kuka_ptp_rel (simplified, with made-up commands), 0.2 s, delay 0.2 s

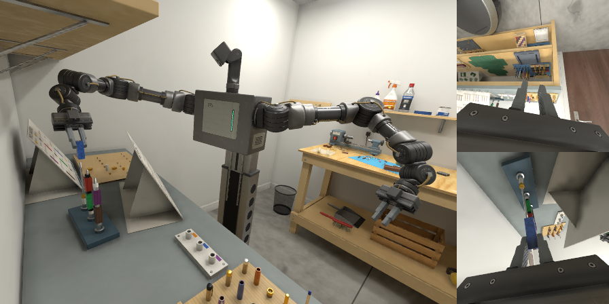R joints 100 38 -95 72 -56 38 58, 657 -191 1124, 10 71 -69, -99 14 0, 18. L joints 72 131 -110 88 -35 51 27, 95 702 974, 59 -32 -74, 54 84 7, 22. Torso joints 771. Base. Camera 917 616 1341, -79 -55 -28, -59 80 9

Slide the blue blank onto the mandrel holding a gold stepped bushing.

R: PTP_REL {A1 -0.06, A2 -0.34, A3 -0.02, A4 -0.26, A5 0.05, A6 -0.06, A7 0.07}
R: GRIP(13.1)
L: PTP_REL {A1 0.04, A2 -0.18, A3 -0.08, A4 -0.21, A5 0.00, A6 0.07, A7 0.00}
